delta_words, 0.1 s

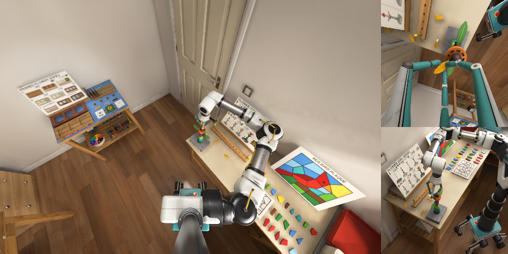R 88 868 513, -1 99 15, -89 6 -46, 18, tips 0 -18 198, 7 5 196, -16 11 198. Base. Camera 1156, 0 87 49, 100 0 0

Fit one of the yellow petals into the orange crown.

R right 0 open 5t500496500i501500501m496502500 B500500500
